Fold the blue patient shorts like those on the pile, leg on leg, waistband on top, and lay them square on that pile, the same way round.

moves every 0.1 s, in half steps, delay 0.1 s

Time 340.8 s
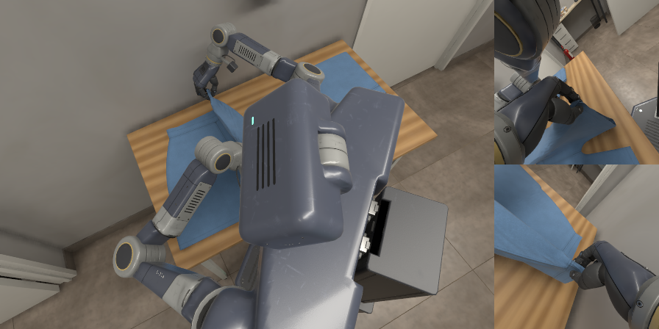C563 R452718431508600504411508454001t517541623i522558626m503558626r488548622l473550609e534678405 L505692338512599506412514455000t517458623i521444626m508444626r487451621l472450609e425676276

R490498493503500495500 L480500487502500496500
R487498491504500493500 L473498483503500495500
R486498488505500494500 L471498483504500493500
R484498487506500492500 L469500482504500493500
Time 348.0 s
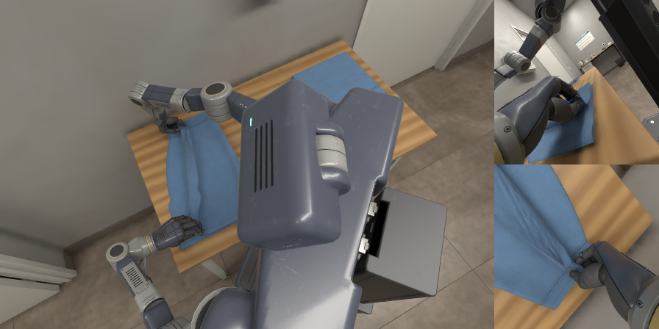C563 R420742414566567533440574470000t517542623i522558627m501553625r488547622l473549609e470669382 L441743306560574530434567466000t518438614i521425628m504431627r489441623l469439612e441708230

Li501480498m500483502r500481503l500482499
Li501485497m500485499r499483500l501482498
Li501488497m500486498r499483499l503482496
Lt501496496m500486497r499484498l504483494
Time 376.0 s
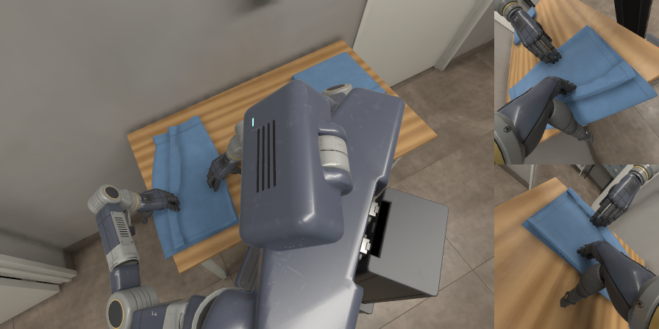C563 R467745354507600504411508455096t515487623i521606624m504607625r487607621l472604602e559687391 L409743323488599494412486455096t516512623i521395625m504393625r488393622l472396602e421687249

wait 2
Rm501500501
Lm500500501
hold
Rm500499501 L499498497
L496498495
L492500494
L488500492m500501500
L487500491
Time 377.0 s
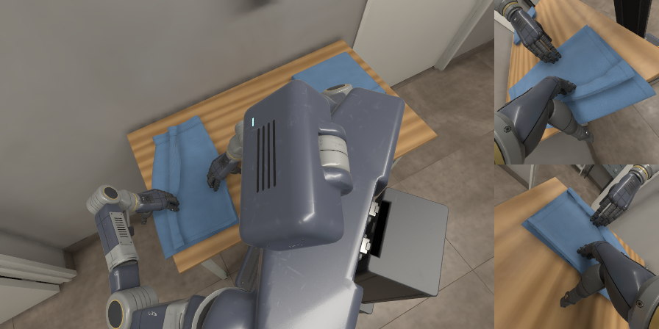C563 R467745354506600504411507455096t515487623i521606624m504606625r487607621l472604602e559687391 L408743323488599494412487455096t516512623i521395625m504393626r488393622l472396602e421687248

L487500491
Rm500499500 L487498491
L485498490
L483500489
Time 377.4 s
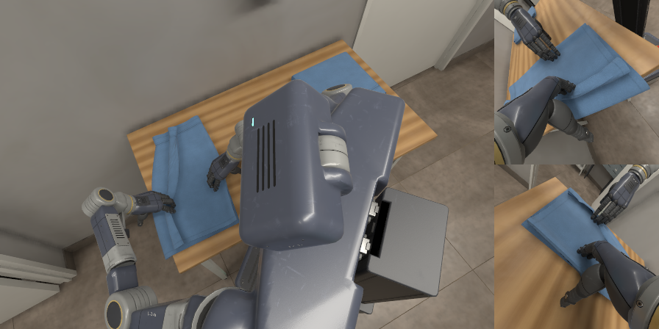C563 R467745354506600504411507455096t515487623i521606624m504606625r487607621l472604602e559687391 L405743321488599494412487455096t516512623i521395625m504393625r488393622l472396602e420686248

L483500489
L481500488
L481500488m501501499
L480500490
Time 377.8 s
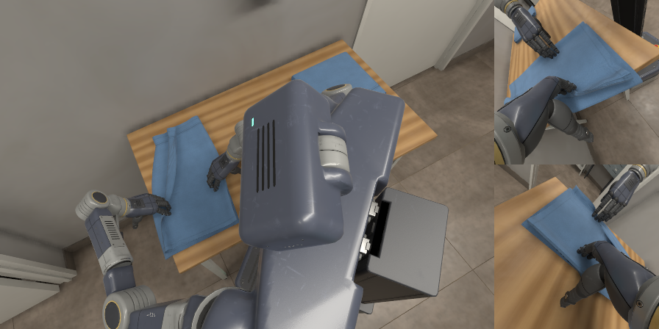C563 R467745354507600504411508455096t515487623i521606624m504606625r487607621l472604602e559687391 L401743319488599494412487455096t516512623i521395624m504393625r488393622l472396602e420685248

L480498490
L481498488m500501500
Rm500499501 L481500488m500501501
L483500489
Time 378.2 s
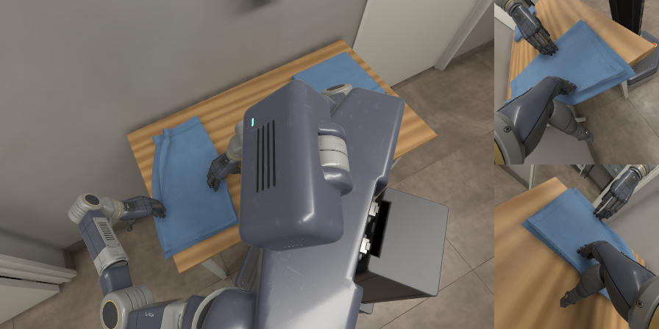C563 R467745354507600504411508455096t515487623i521606624m504606625r487607621l472604602e559687391 L396743317488599494412487455096t516512623i521395624m504393624r488393622l472396602e419684249

L485500490
L483500489
L485498490
L487498491
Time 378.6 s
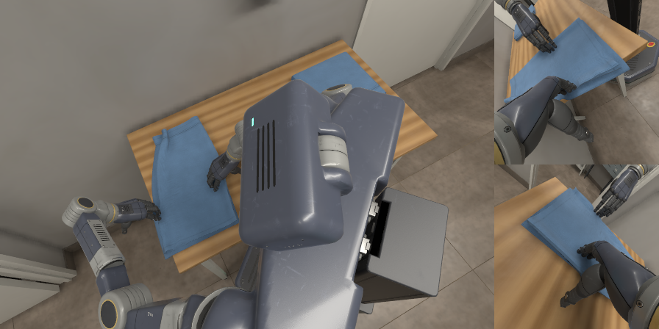C563 R467745354507600504411508455096t515487623i521606624m504606625r487607621l472604602e559687391 L392743315488599494412487455096t516512623i521395624m504394625r488393622l472396602e419682249

L488500492m500499500
L490500493
L489498494
L491498495
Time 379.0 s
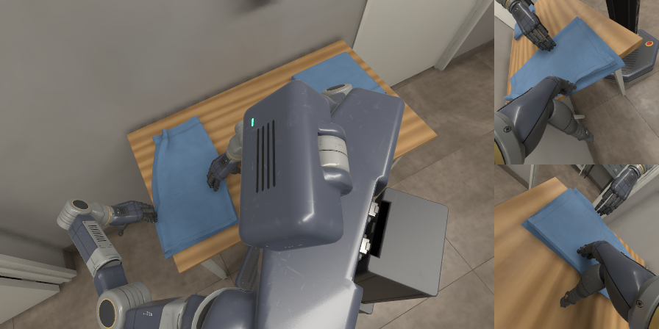C563 R467745354507600504411508455096t515487623i521606624m504606625r487607621l472604602e559687391 L390743313488599494412487455096t516512623i521395625m504394625r488393622l472396602e418681250

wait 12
Rm501499500
hold
hold
hold
Rm500499501
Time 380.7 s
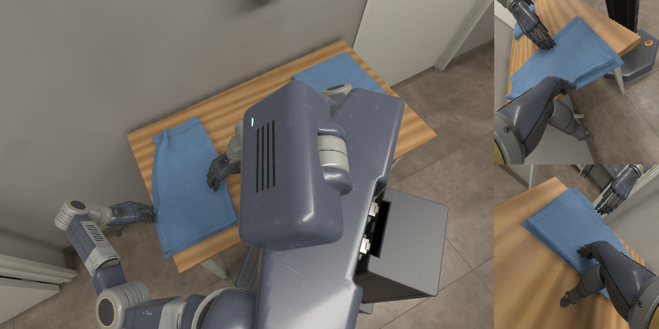C563 R467745354507600504411508455096t515487623i521606624m504607625r487607621l472604602e559687391 L389743313488599494412486455096t516512623i521395624m504393625r488393622l472396602e418681250

hold
hold
hold
hold
hold
Rm500499501
hold
hold
hold
hold
hold
hold
hold
hold
hold
Rm500499500
hold
hold
hold
hold
hold
hold
hold
hold
hold
hold
Rm500499501
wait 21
Rm501499500
hold
hold
hold
Rm500499501
hold
hold
hold
hold
hold
hold
hold
hold
hold
hold
hold
hold
R503496499 L502488496500496500500
R503490499 L500478496501492498500
R501484498m500498500 L499470497503488499500e492490485
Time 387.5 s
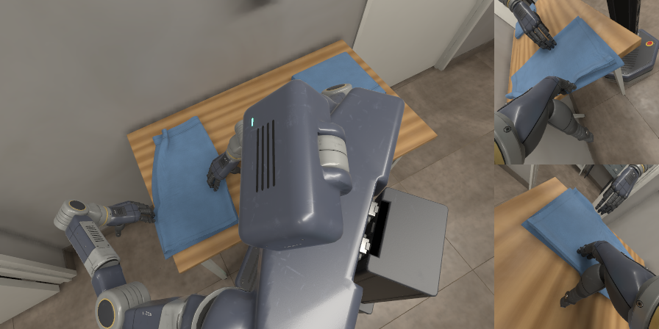C563 R468744354507600504411508455096t515487623i521606624m504606626r487607621l472604602e559687392 L389741313489599494413487453096t516512623i521395624m504393625r488393622l472396602e418681249

R501480498500500500500m500499500 L501468498503486499500
R501476498499500502500m500501500 L499470497502484496500
R501476498 L499474497502482496500
R501478498499500502500 L499476497504478497500
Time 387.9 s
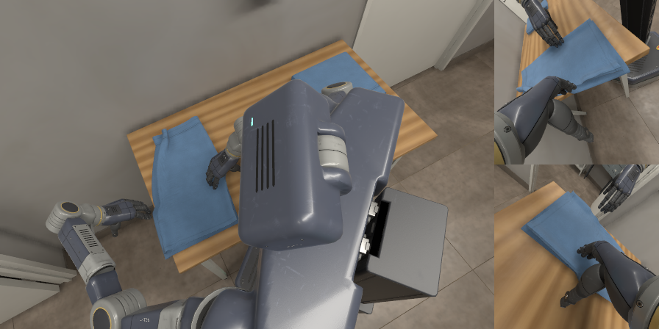C563 R467739354507600503411508455096t515487623i521606624m504606626r487607621l472604602e559686392 L388735313491599494419489442096t516512623i521395624m504393625r488393622l472396602e417680245

R498478499499502502500 L501480498504474497500
R496478500499506502500 L501480498503472499500
R491478500499510502500 L501480498503470499500
R486478502501512503500 L498480499503468499500
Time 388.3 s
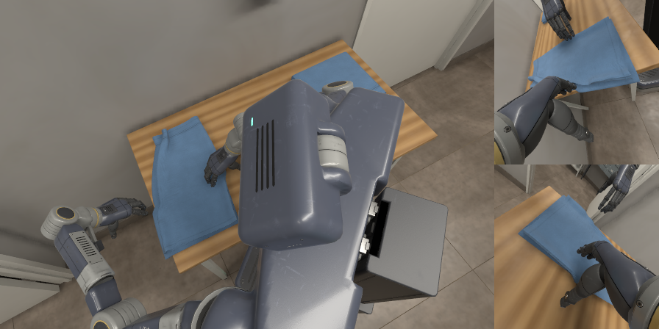C563 R466734354506600502409506459096t515487623i521606624m504606626r487607621l472604602e559686393 L388730313493600495433492426096t516512623i521395624m504393625r488393622l472396602e418682239

R480478503501512503500 L498482499504468497500
R475478505499512502500 L500482500504468497500e505508473
R469478504499512502500 L500482500503466499500e506506471
R463480506499512502500 L500484500503466499500
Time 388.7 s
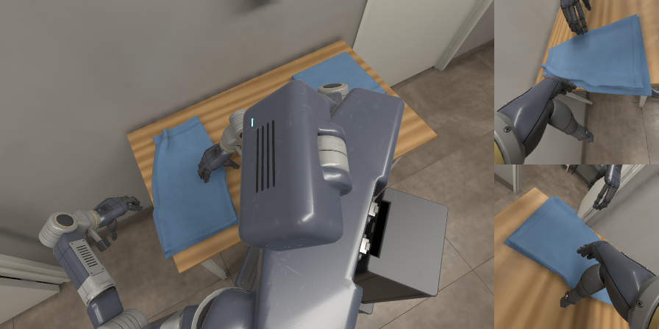C563 R460730355504600502405505468096t515487623i521606624m504606626r487607621l472604602e553689394 L388726313496600495454494412096t516512623i521395624m504393625r488393622l472396602e419684233

R459480506501510503500 L500486500503468499500
R456482507500510504500 L499488502503468499500
R453484507498512504500 L499488502504470500500
R451484508499512502500 L501490503505472498500
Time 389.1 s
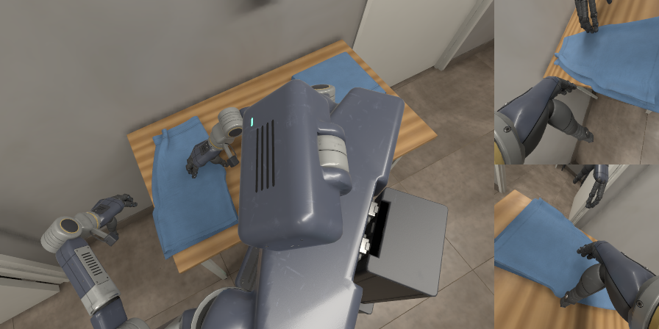C563 R450726357502600500403502476096t515487623i521606624m504606626r487607621l472604602e543691396 L387724314498600497476496403096t516512623i521395625m504393625r488393622l472396602e421687229

R451486508501510503500 L500492500504472497500
R451488508501508503500 L499494502503474499500
R453490507501508503500 L501494503503474499500
R458492507501508503500 L502496501501476498500e503502490
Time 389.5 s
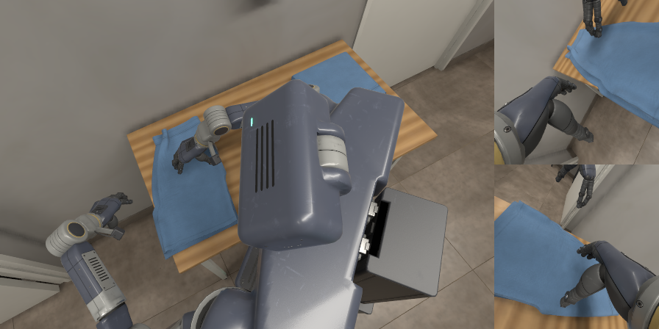C563 R439723359501600500402501483096t515487623i521606624m504606626r487607621l472604602e532692398 L387722314499600499497499400096t516512623i521395625m504393625r488393622l472396602e424690226

R460492508499508502500 L502498501500480500500
R462494507499506502500 L500498500502484501500
R469496504501506503500 L499498502503486499500
R481496502e482492504 L502498501503490499500
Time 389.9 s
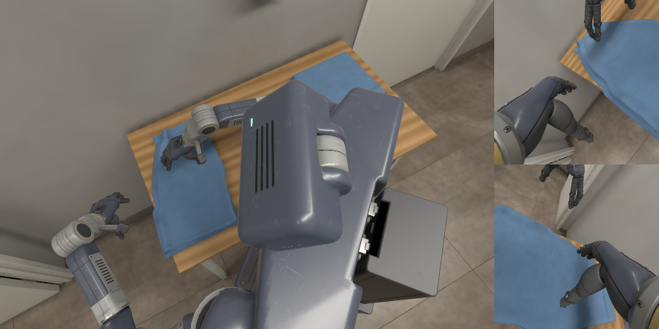C563 R431722361500600500401500488096t515487623i521606624m504606626r487607621l472604602e524691398 L387722315500600500510500401096t516512623i521395624m504393625r488393622l472396602e425691225

hold
hold
hold
hold
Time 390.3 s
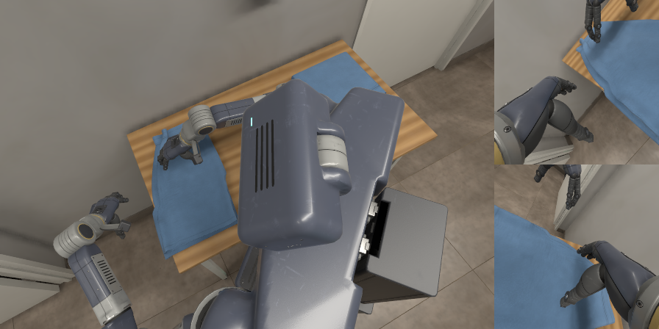C563 R430722361500600500401500488096t515487623i521606624m504606626r487607621l472604602e523690399 L387722315500600501512501401096t516512623i521395624m504393625r488393622l472396602e425691224

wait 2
B500501496
B500502487
B500503474
B500505461
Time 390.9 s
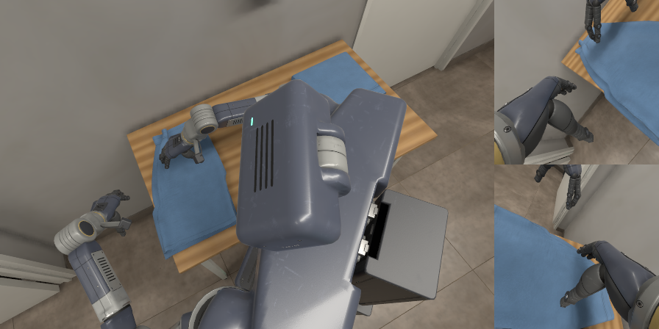C563 R433722363500600500400500492096t515487623i521606624m504606626r487607621l472604602e528690398 L388722320500600501508501400096t516512623i521395624m504393625r488393622l472396602e423691228

B500507450
B499508441
B499509434
B500510428
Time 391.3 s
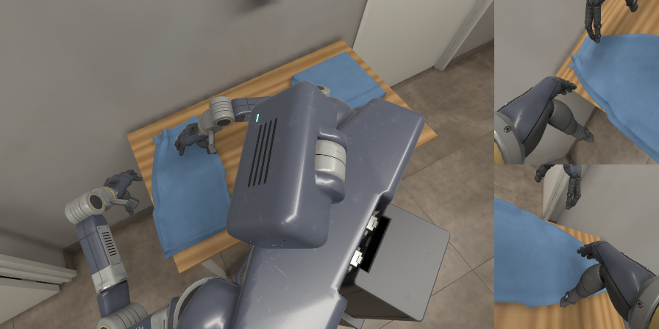C563 R447722375500600500400500510096t515487623i521606624m504606626r487607621l472604602e547690392 L396722340500600501491501400096t516512623i521395625m504393625r488393622l472396602e414691243

B500511425
B500510425
B500510427
B500509431
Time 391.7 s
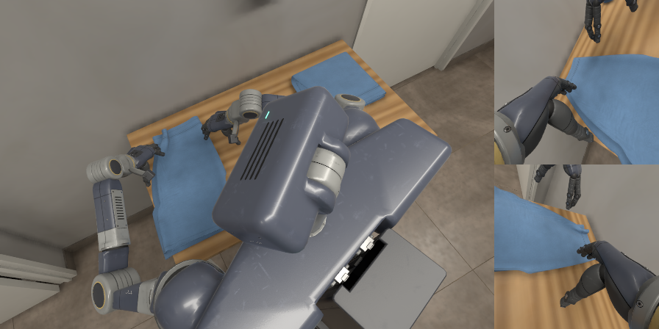C563 R469722386500600500405500532096t515487623i521606624m504606626r487607621l472604602e570690380 L410722363500600500468501405096t516512623i521395625m504393625r488393622l472396602e406691265

L501498498 B500509437
B500508446
B500506456
B499504468
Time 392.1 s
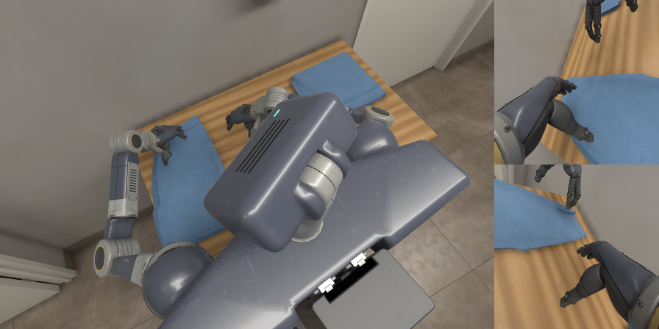C563 R486722390500600500412500547096t515487623i521606624m504606626r487607621l472604602e585690368 L425722378500600500453501412096t516512623i521395624m504393625r488393622l472396602e404691282

B499502480
hold
hold
hold
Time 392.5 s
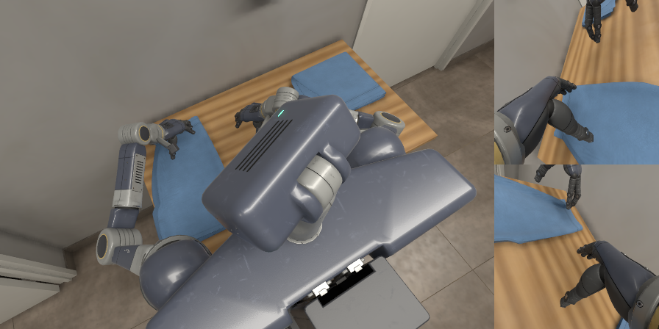C563 R490722391500600500414500551096t515487623i521606624m504606626r487607621l472604602e588690365 L428722381500600500450501414096t516512623i521395625m504393625r488393622l472396602e404691285

hold
hold
hold
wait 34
R480498508t500504501i500493501m500496499r500495500l500497502 L495500506500498500500t499491502i500504501m500504500r500504500l500503502
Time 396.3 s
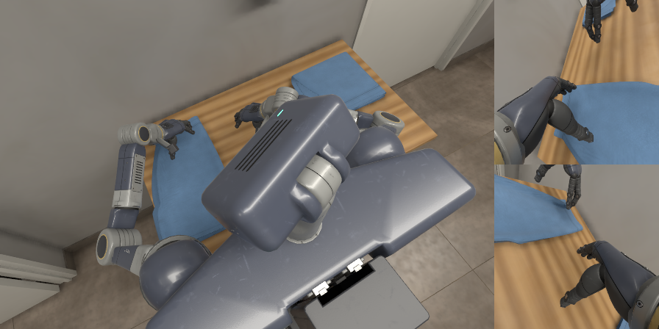C563 R490722391500600500414500551096t515487623i521606624m504606626r487607621l472604602e588690365 L428722381500600500450501414096t516512623i521395625m504393625r488393622l472396602e404691285

R459500517500502500500t500512501i500485501m500488499r500487500l500491505 L488500514497496501500t499483502i500512501m500512500r500512500l500509505
R450502523499502502500i500485501m500489500r500487500 L485502519i500511500m500512500
R446502526499504502500t500513500i500488500m500487500r500488500l500491504 L483504520497496501500t500489500i500508499m500512500r500511500l500509504
R441500528499504502500t500513500i500495500m500488500r500488500l501491503 L482504522496494500500t500492499i500508499m500512500r500511500l501509503
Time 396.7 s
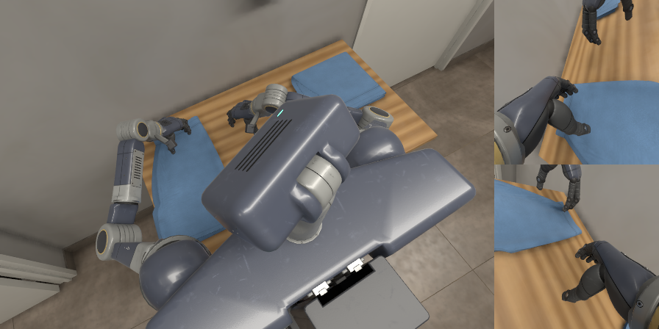C563 R480723396500600499415500552077t515500624i521589626m504594625r487593621l472595607e578689371 L425723385500600498452499412074t515496625i521408625m504406625r488405622l472405607e404689289

R436502528499502502500t500507500i500496500m500489500r500494500l501491502e440484534 L481504524496494500500t500498500i500502500m500502500r500507500l501506502
R432504530499504502500t500506500i500496500m500495500r500495500e437482530 L483508525496494500500t501481498i500512500m500506499r500507500l500506501
R432506532499504502500t500505500i500497500m499500500r500498500e435486525 L481508524497494501500t500499500i500501500m500501500
R432508530499504502500t501519499i500491500m500497500e434488520 L481510524496494500500t501482498i500510500m500507500
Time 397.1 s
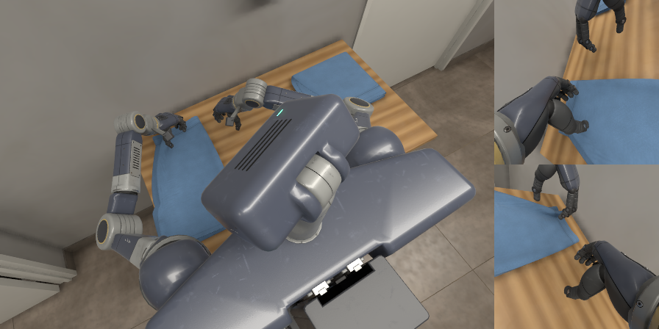C563 R465724403499600498416500554060t515509624i521584625m504585625r487585621l473586609e564686378 L421725390500600495456495410053t515483624i521417625m504414625r488415622l472414609e405685295

R432510530499504502500t501506500i500497500m500498500e434488515 L481510524495492502500t500507500i500499500m500503500
R435512529498504504500t500497500i500501500m500499500r500499500e434488511 L483512525495492502500
R438514529498504504500i500504500e435488507 L484514521496492500500i500497500
R441516528501504503500e436488505 L485514519496492500500i500499500
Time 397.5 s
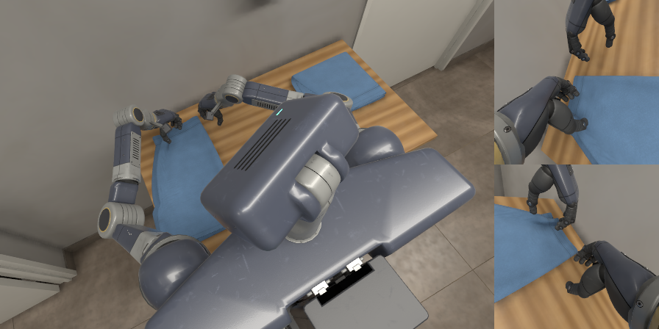C563 R450727410498600496417501556055t515513624i521583626m504583625r487584621l473586609e550683380 L416728396501600490461491408057t515489624i521417625m504417625r488416622l472414609e407682301

R444516525501504503500t500497500 L487514516495494502500
R450516522499504502500 L489514512495494502500
R454518519499506502500 L490514511496494500500
R459518517 L493518510496496500500
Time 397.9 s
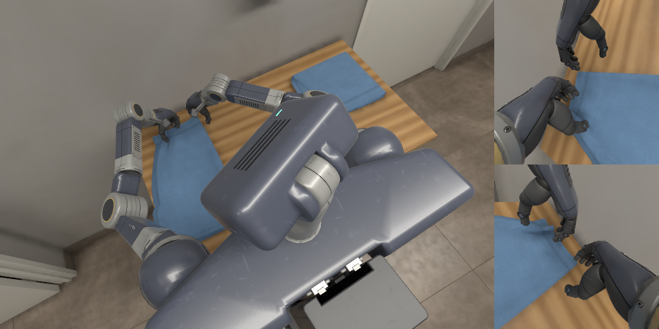C563 R438731415497600495419501559058t515510624i521583626m504584625r487584621l473586609e537681380 L413731399501599486466487407058t515490624i521416625m504417625r488416622l472414609e410680306

R464518513499504502500 L494518508497496501500
R469520511 L495518506497498501500
R475524509499502502500 L495518504496498498500
R480528508499502502500 L498516504496498498500
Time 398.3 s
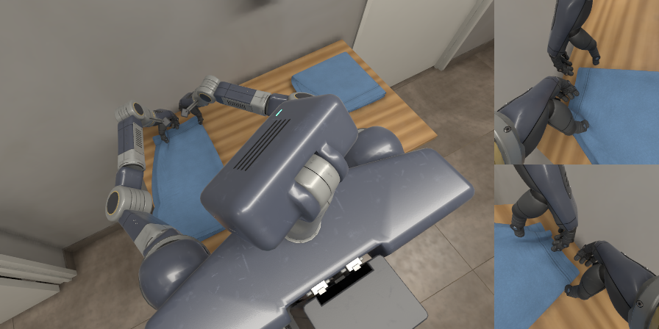C563 R431736418496600494421501561058t515510624i521583626m504584625r487584621l473586609e527680377 L412736401502599483468485407058t515490624i521416625m504417625r488416622l472414609e412679310

R483528507499502502500 L499516502497498501500
R487526504 L499514502497498501500
R490522502 L500512500498498499500
R496512500
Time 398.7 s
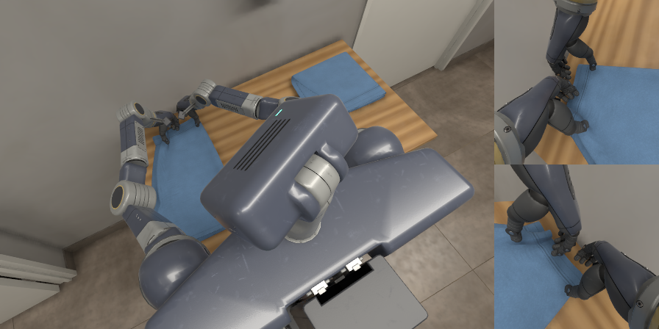C563 R427742420496600493421501561058t515510624i521583626m504584625r487584621l473586609e521680374 L411739402503598481469483407058t515490624i521416625m504417625r488416622l472414609e415678312

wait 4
R504498497
hold
R504496497
R504496497
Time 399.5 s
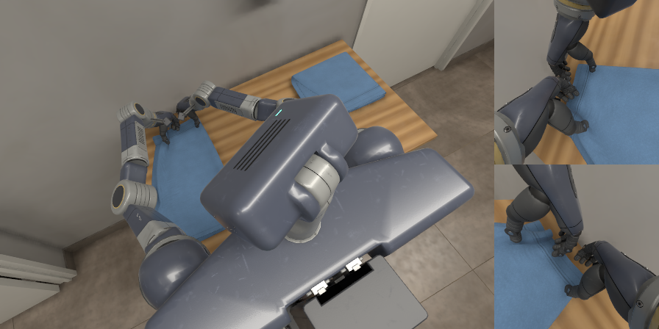C563 R427742420495600493421501562058t515510624i521583626m504584625r487584621l473586609e521681374 L411739402503598481469483406058t515490624i521416625m504417625r488416622l472414609e415678312

hold
L504498497
R504500497
R504504497 L502502496
R502506496501502498500 L502506496
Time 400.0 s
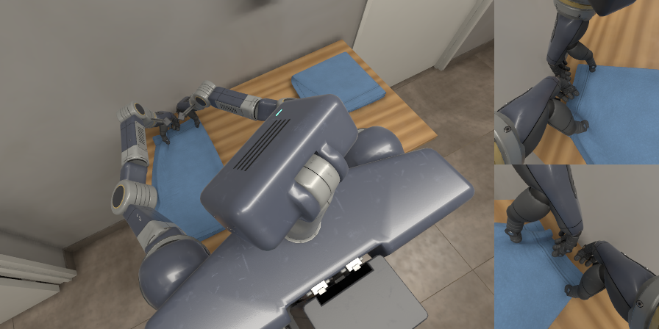C563 R427742420495600493421501562058t515510624i521583626m504584625r487584621l473586609e521681374 L411739402503598481469483406058t515490624i521416625m504417625r488416622l472414609e415678312

R502508496 L504508497
R501508498502500496500 L504506497
R501510498 L502506496
R502508496501500498500 L502506496
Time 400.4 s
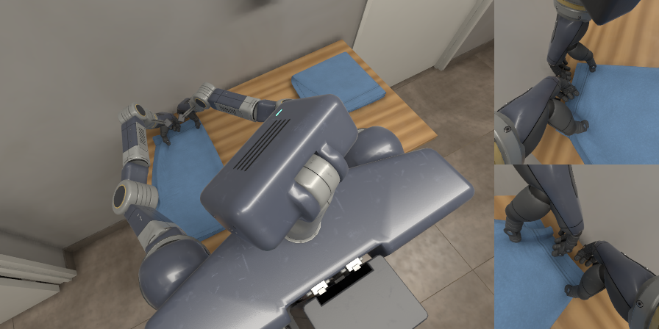C563 R427745420497600494422502562059t515510624i521583626m504584625r487584621l473586609e519681373 L412741402503598481469483406058t515490624i521416625m504417625r488416622l472414609e416679313

R504508497501500498500 L502506496
R504506497 L503504499
hold
hold
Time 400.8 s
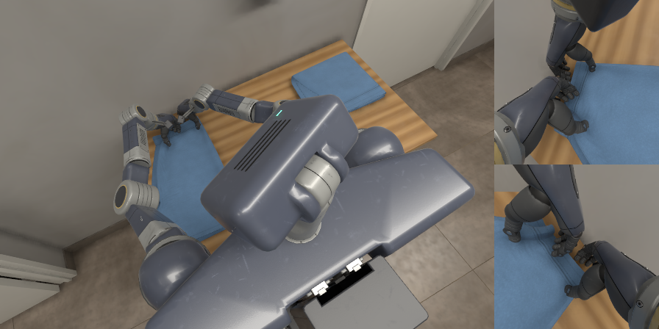C563 R427746420498600494422502562059t515510624i521583626m504584625r487584621l473586609e518681373 L412743402503598481469483406058t515490624i521416625m504417625r488416622l472414609e416679313

hold
L498498495
L493498492500498500500
L491498491
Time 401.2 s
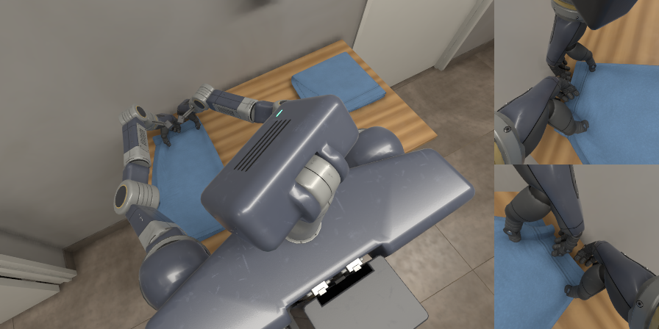C563 R427746420498600494422502562059t515510624i521583626m504584625r487584621l473586609e518681373 L411743401503598481470483406058t515490624i521416625m504417625r488416622l472414609e416679312

Rt500501501 L488498492500496500500
L488500492
L487500491500496500500
L488498489
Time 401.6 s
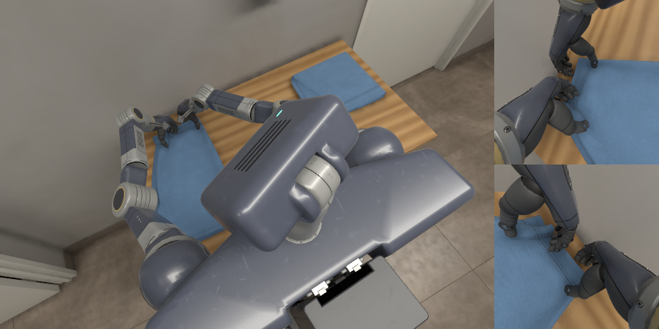C563 R427746420498600494422502562059t515510625i521583626m504584625r487584621l473586609e518680373 L408743400504598481472483406058t515490624i521416625m504417625r488416622l472414609e414680311

L486498488499496502500
L483498489499496502500
R504506497 L483500489500496500500
L483500489500496500500r499500500
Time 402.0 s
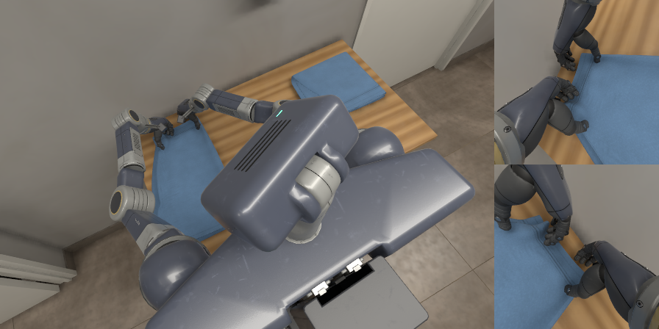C563 R427746420498600494422503562059t515510625i521583626m504584625r487584621l473586609e518680373 L404743398504598481475483405058t515490624i521416625m504416625r488416622l472414609e413680309

Rt500500499 L482500486500496500500
L482498486500494500500
L481498488500494500500e490494493
L481498488500496500500m499500501e491492495
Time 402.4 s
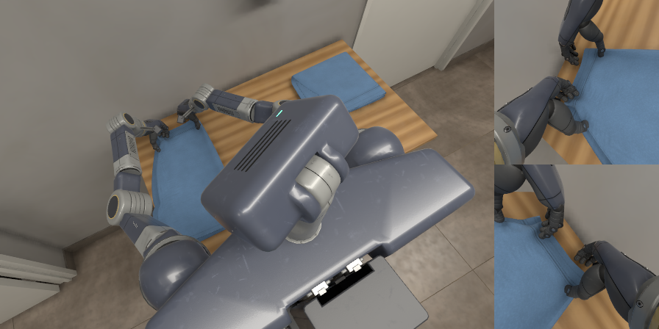C563 R427746420499600494422503562059t515510624i521583626m504584625r487584621l473586609e518681373 L400743396505598481478483404059t515490624i521416625m504416625r487415622l472414609e411680307

L480498487500496500500r500501499
L482500486500496500500
L482500486500494500500m499502500
Rt500501501 L481500488
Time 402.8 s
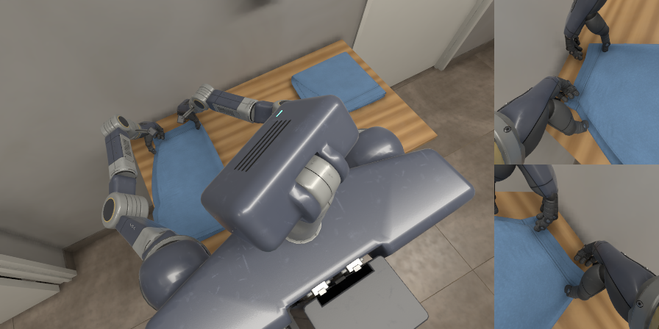C563 R427746420498600494422502562059t515510624i521583626m504584625r487584621l473586609e518681373 L396743393506598482481483403059t515490624i521416625m504416626r487417621l472414609e409681304

L485498490500496500500m500501500r500500501
R504504497 L485498490499496502500
L485500490499496502500
L487498491500496500500
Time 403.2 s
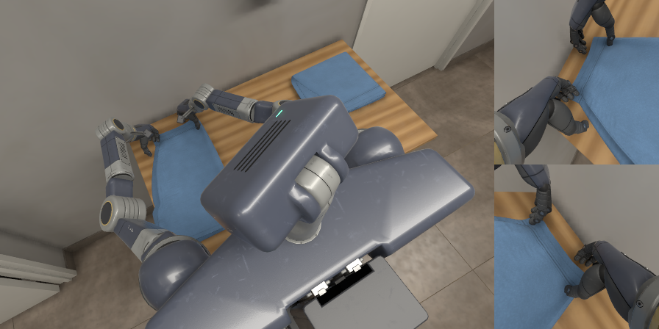C563 R427746420499600494422503562059t515510625i521583626m504584625r487584621l473586609e518680373 L392743391506598481484482403058t515490624i521416625m504417626r487416622l472414609e408681303

L487498491500496500500
L488498492
Rt501502500 L490498493500498500500
L493498492500496500500
